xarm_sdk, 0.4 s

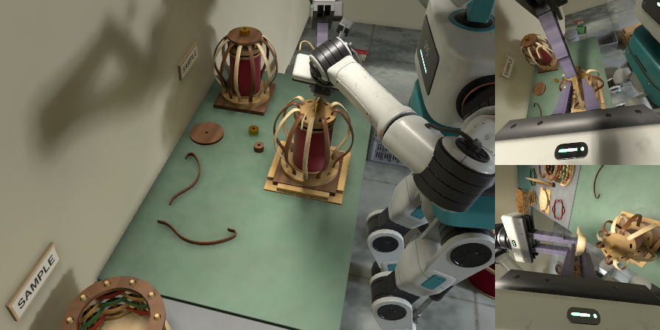R 376 37 349, -5 70 -71, 0 -71 -71, 11. L 369 68 326, 0 -71 -71, -99 11 -11, 24. Base. Camera 412 1019 958, 10 -73 -68, -99 -13 -1
right.set_servo_cartesian([375.6, 37.2, 348.5, -135.1, 2.1, 2.1])
right.set_gripper_position(75)
left.set_servo_cartesian([369.2, 68.0, 326.4, -171.1, -44.4, -102.4])
left.set_gripper_position(157)
base.move(0.0, 0.0, 0.0)

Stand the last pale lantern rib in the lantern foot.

right.set_servo_cartesian([369.3, 39.6, 354.8, -138.7, 3.2, 0.0])
right.set_gripper_position(3)
left.set_servo_cartesian([385.3, 110.1, 343.2, -174.6, -42.6, -95.9])
base.move(-0.1, 0.0, 0.0)
